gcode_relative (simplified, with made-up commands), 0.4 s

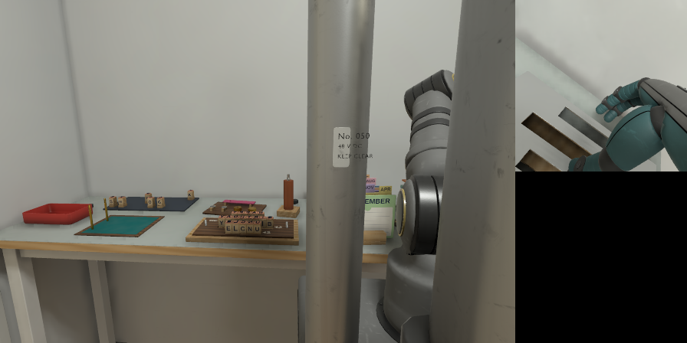R 570 -241 75, 0 22 -98, 100 1 0, 56, tips 13 5 104, 18 74 105, 3 74 105. Base. Camera -314 195 292, 97 13 -18, 13 -99 -2

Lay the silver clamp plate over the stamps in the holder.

G91 G1 X-1.0 Y-1.1 Z-15.6 A0.0 B0.0 C0.0 S55.9
